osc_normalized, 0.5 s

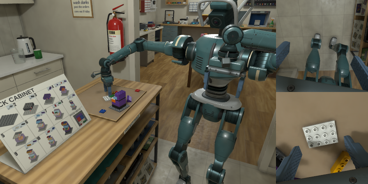R 344 -596 57, 0 0 -100, -40 -92 0, 76. L 393 140 302, 0 0 -100, 0 -100 0, 110. Base. Camera 1107 321 613, -69 -58 -43, -64 77 -1

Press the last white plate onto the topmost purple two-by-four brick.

[-0.004, 0.002, -0.117, 0.000, 0.000, 0.000, -0.39, 0.000, 0.000, 0.000, 0.000, 0.000, 0.000, -1.00, 0.000, 0.000, 0.000]
